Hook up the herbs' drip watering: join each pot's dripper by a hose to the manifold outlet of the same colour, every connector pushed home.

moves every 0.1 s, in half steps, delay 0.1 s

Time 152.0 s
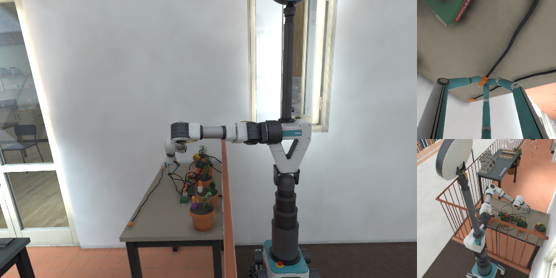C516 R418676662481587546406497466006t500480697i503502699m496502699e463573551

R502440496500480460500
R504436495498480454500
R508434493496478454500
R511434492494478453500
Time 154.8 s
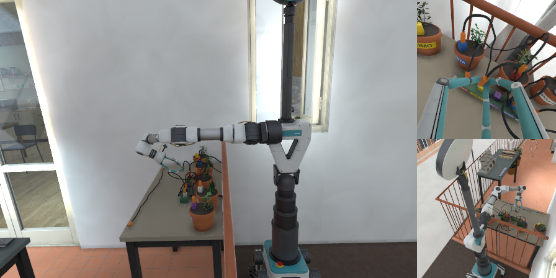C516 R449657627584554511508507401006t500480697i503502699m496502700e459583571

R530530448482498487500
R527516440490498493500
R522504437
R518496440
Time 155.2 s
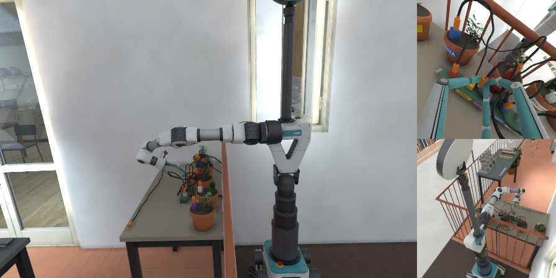C516 R453662619588548507510496401006t500480697i503502699m496502699e460582569

R514492453
R510492465
hold
R505496489
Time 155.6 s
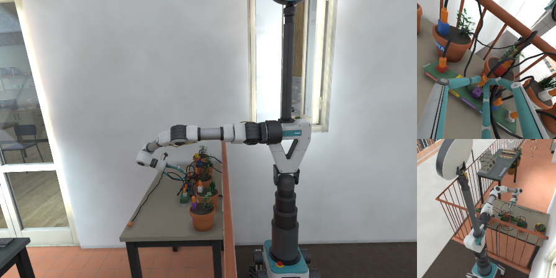C516 R455661612588548508511496401006t500480697i503502699m496502699e460579564

hold
hold
hold
hold
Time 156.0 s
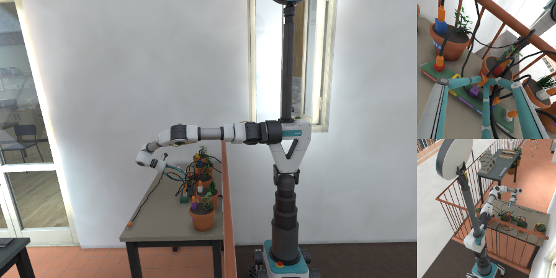C516 R455661611588548507510496401006t500480697i503502699m496502699e460579563

hold
R502506501
R502516501497500501500
R501522503
R502524501
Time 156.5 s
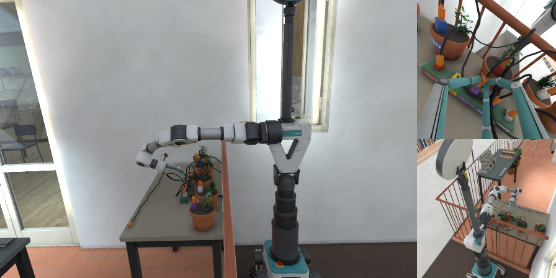C516 R455663611588548507511496401006t500480697i503502699m496502699e460580565

R504522500
R507520499
R509516500
R507512499
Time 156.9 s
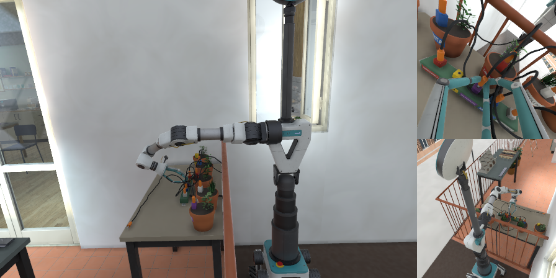C516 R455666611587548507510495401006t500480697i503502699m496502699e460581567

R504512500
R504510502
R504508502t500530489i460477473m541477473
Rt500534486i455474468m545474468
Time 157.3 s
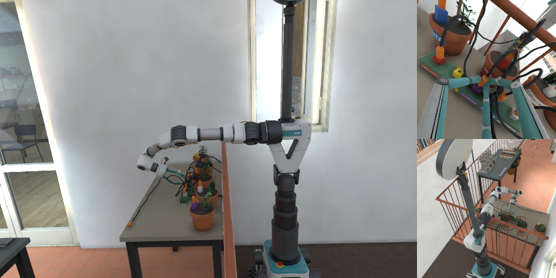C516 R455668611588548507510495401006t500480697i503502699m497502699e460582568

R503504499t500538484i451472464m549472464
Rt500540482i449471461m551471461
hold
hold
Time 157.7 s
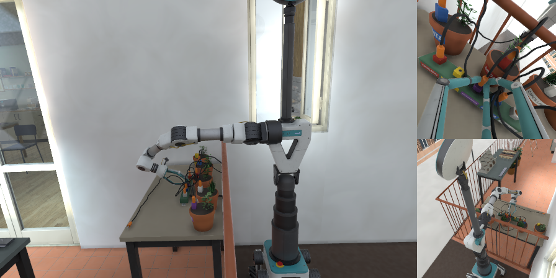C516 R455669611588548507510495401005t500480697i503502699m497502699e460582568

Rt500539483
hold
hold
hold
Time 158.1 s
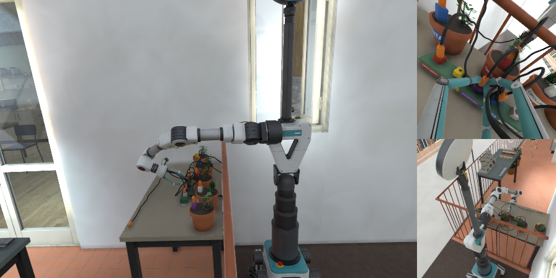C516 R455669611588548507510495401005t500481697i503502699m497502699e460582568

R504506500
R504514500
R504520500
R503524499
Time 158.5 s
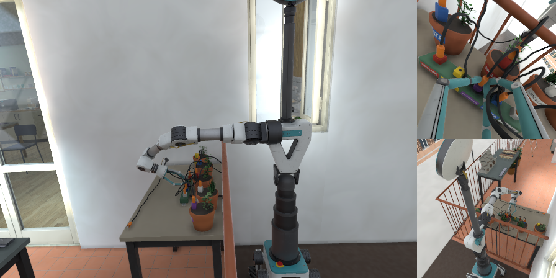C516 R455670611588548507510496401005t500481697i503502699m497502699e459583569

hold
hold
R503504499
R503498499
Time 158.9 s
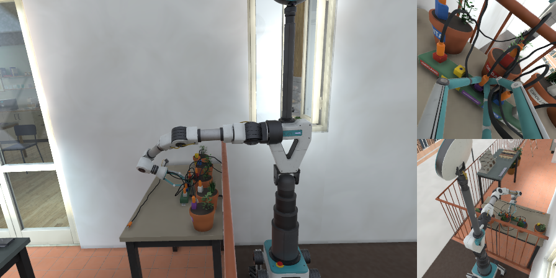C516 R455671611588548507510496401005t500481697i504502700m498502699e459584571

R503496499
hold
hold
hold
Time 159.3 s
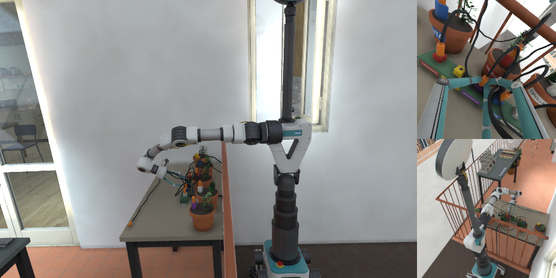C516 R455671611588548507510496401005t500481697i503502700m497502699e459583570

Rt500485500i502501500m497501501
Rt500484500
Rt500483500
Rt500491501
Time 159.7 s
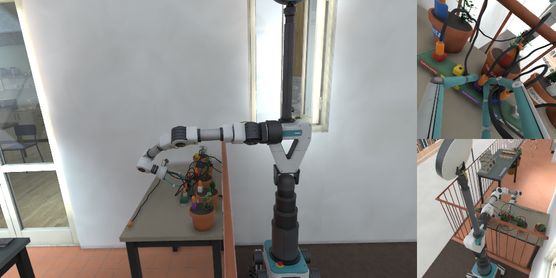C516 R455671610587548507510495401019t500465697i506503700m494503700e459583570

Rt500501502
Rt500505502i499499499
Rt500505501m501500499
Rt500503500i498498498
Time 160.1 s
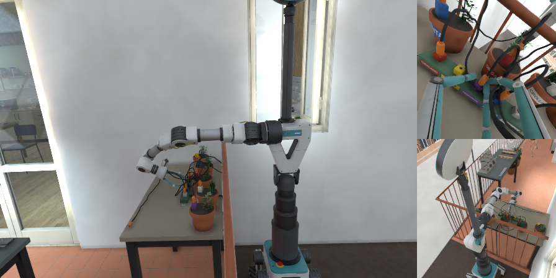C516 R455671610587548507510495401018t500468699i506504699m494503699e459583570

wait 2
R503494499i498497500
R498488499
R489480499499498502500i498497501
R477472502500498504500
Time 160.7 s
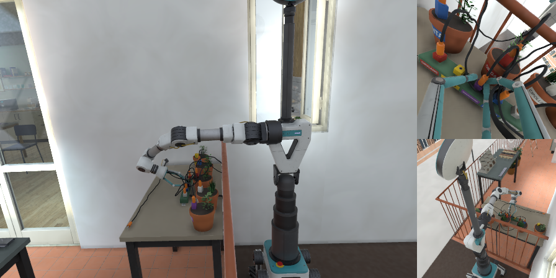C516 R454670610587548507511495401017t500468698i505503700m494503699e460583569

R463462513499500511500
R453456528502502519500i499498498
R452452548505504527500i500500498
R456448563508508533500t500499501i500502499
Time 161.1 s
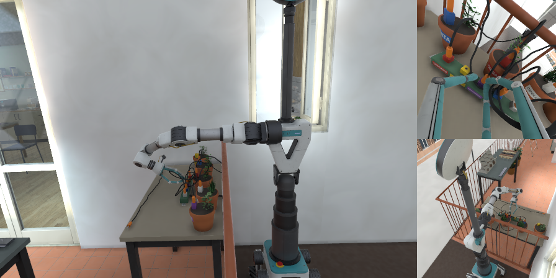C516 R447665614583555507510497401016t500468698i505501699m494503699e460582569

R464446574515516534500i500502500
R470448579517522533500
R474452581522528533500t500499500
R474458581523530531500
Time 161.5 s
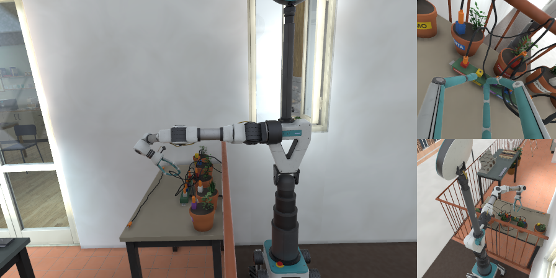C516 R440658626572569504499506400018t500467699i506503699m494504699e460581569

R472462580524532532500
R472466580524532532500
R471472582523532531500
R471474582523532529500
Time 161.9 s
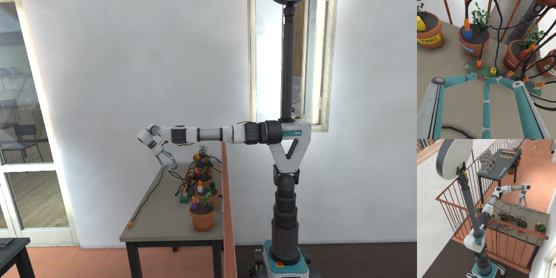C516 R434654638559580502480517404018t500467699i506503699m494504699e459582574

R469478581523534529500
R469482581525534530500
R467484580524534532500
R467488580524534532500
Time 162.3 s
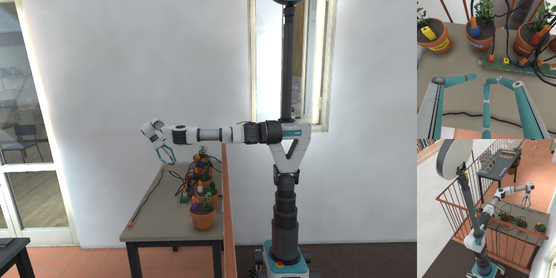C516 R427651651546589503459525412018t500467699i506503699m494504699e460585582

R467490580524534532500
R467492577525534530500
R465494576525532530500
R465498576524532532500
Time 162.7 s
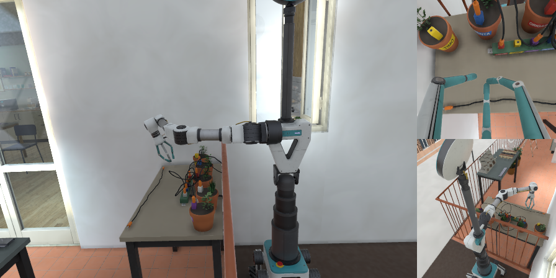C516 R421651664532594508439527425018t500467699i506503699m494504699e461586589

R465500576524532532500
R465502576524534532500
R466506574524534532500
R466510574524534532500
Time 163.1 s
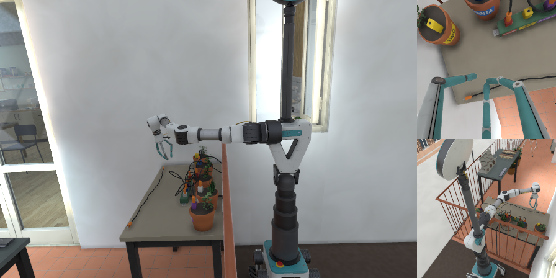C516 R413652677518597516423524441018t500467699i506503699m494504699e462588595

R465512572525534530500
R465516572525534530500
R464520569525532530500
R464524569524532532500
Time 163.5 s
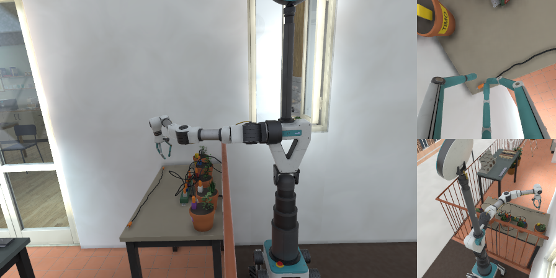C516 R406655690506596527410517460018t500467699i506503699m494504699e463589599

R466530566524532532500
R466536564524534532500
R468548560525532530500
R470558557523530529500
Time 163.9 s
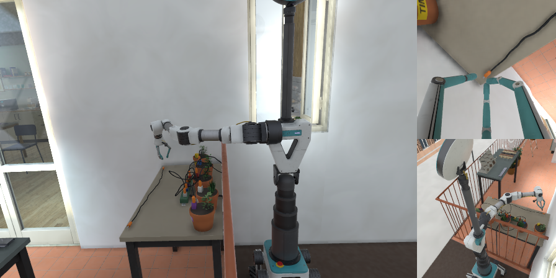C516 R400661702497592539402505479018t500467699i506503699m494504699e464592602

R473564547519526525500
R479566539515520519500
R488558525511514514500
R495546515
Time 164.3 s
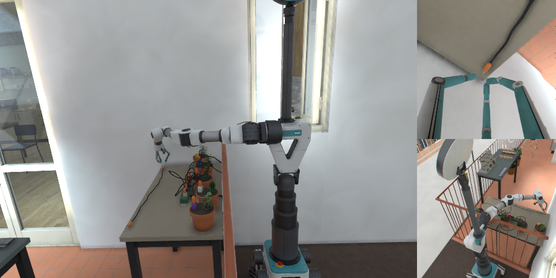C516 R395671710492587548400495492018t500467699i506503699m494504699e466597608

R500526504
hold
hold
hold
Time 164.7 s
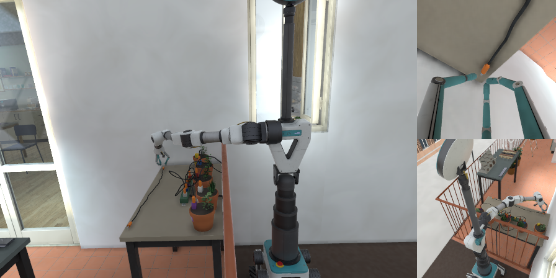C516 R394675711491587549400494493018t500467699i506503699m494504699e467598610

hold
R508512493
R510528489501498498500
R510542489
R507542490
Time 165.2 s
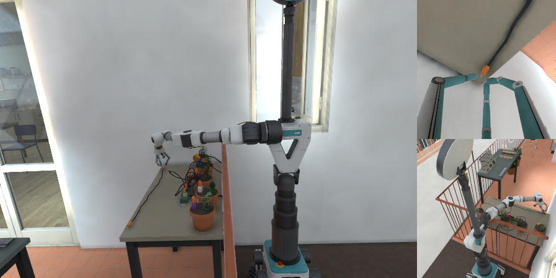C516 R395678710491586549400494492018t500467699i506503699m494504699e467600609

R508536493
R507524495
R507512495
R505504494
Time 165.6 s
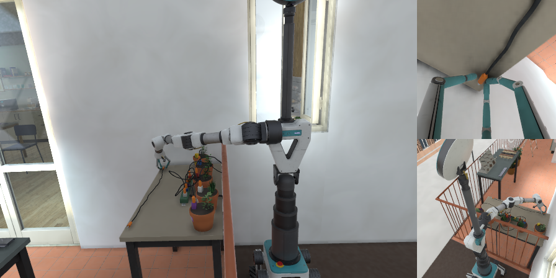C516 R395684710491586550400495492018t500467699i506503699m494504699e468602611

hold
hold
Rt500500501i500502501
hold
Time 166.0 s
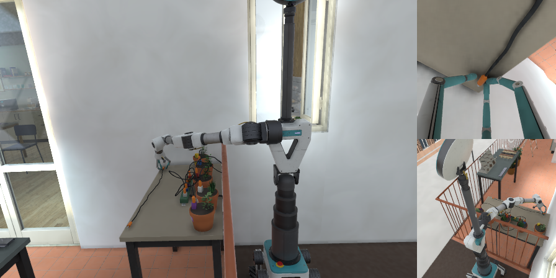C516 R395684710491586550400495492018t500467700i505503700m494504699e468602611

Rt500502500i498499500m502499500
Rt500506500i497498500m504498500
R507498495
Rt500505500
R506498496t500506500
hold
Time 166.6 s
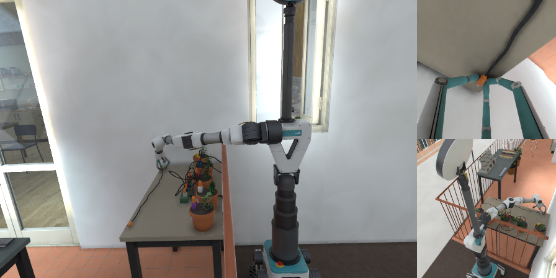C516 R395684710491586550400495492013t500472700i504502700m494503700e468602611

Rt500506500
Rt500508498i490495496m511495496
R506496496t500524491i470483483m531483483
R506482496t500539483i453473467m547473467
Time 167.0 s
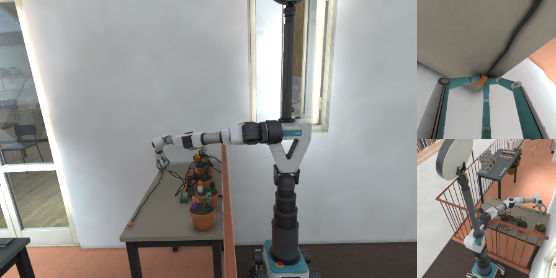C516 R395684710491586550400495492009t500477699i504502700m495502700e468602611

R506468496t500539482i451472464m549472464
R504454495t500530488i460476473m541476473
R505450494t500526490i462477475m538477475
R507462495
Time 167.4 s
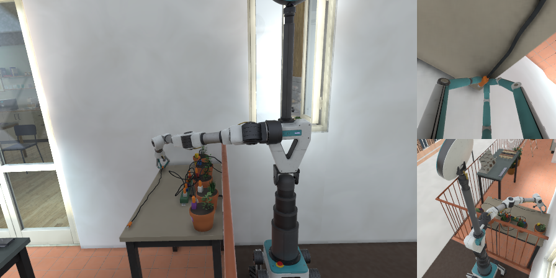C516 R394680710491586549400494492006t500481697i503503700m496503700e467600609

Rt500527490
hold
R506492496
hold
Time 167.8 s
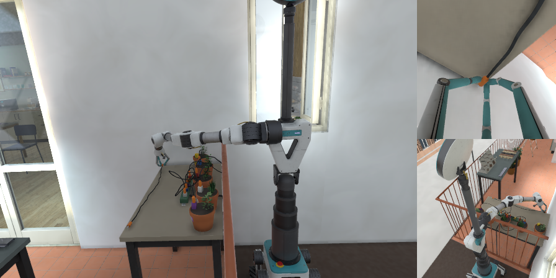C516 R395677710491586549400495492006t500481697i503503700m496503700e466599608

hold
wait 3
R508494493
hold
hold
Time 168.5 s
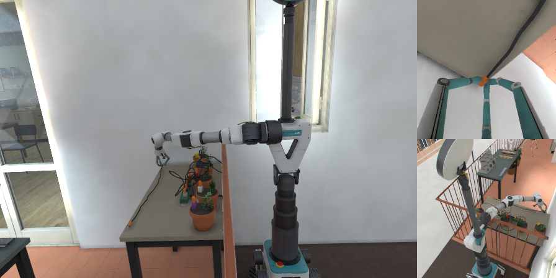C516 R395677709491586549400495492006t500481697i503503700m496503700e466598607

R504494495
R504494495
hold
hold
R504490495501498498500
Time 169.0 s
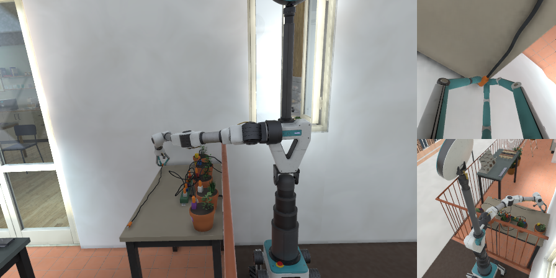C516 R395677709491586550400495492006t500481697i503503700m496503700e466598607

R504484495503494495500
R506472496504488487500
R507460495506480478500
R510450494505474471500
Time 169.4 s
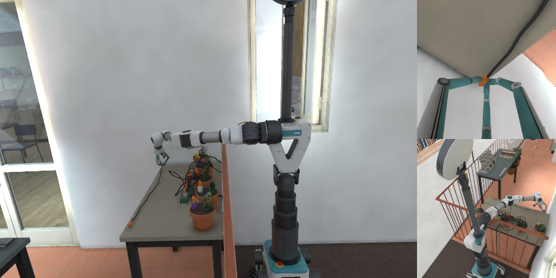C516 R395674709494586551401501486006t500481697i503503700m496503700e466598607

R514444494506470465500
R520442492505468462500
R522440491506466461500
R527440491505466462500
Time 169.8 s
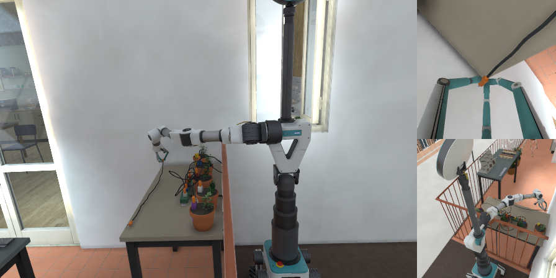C516 R397666709502585553407520470006t500481697i503503700m496503700e466595609

R528442489503466462500
R534444490502468461500
R537446489502468461500
R539450488501468458500
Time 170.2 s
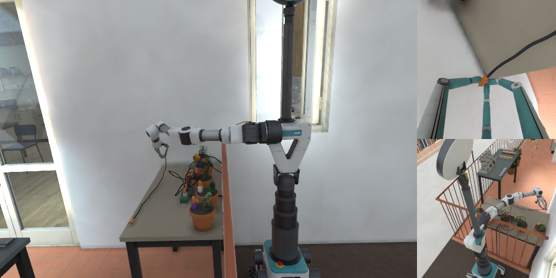C516 R402657709510583555420540454006t500481697i503503700m496503700e465592607

R542452487501468458500
R546456489498468459500
R547458490498468459500
R550460489496470458500
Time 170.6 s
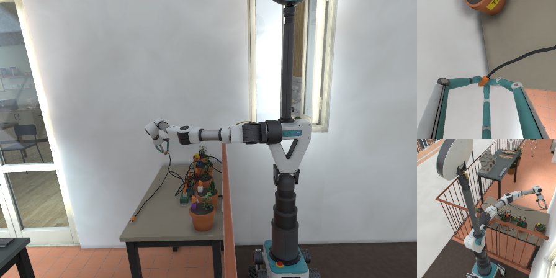C516 R408650708518580557441555442006t500481697i503503700m496503700e464590602

R549462486496470458500
R553466488494470457500
R553468488493470459500
R555472487492472458500
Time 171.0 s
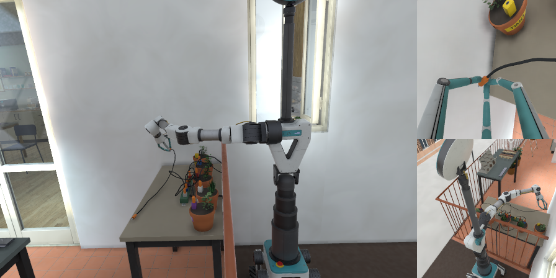C516 R416645706527576559465565432006t500481697i503503700m496503700e462589596

R555474487492472458500
R556476490490472457500
R556478490490472457500
R556478490488474456500
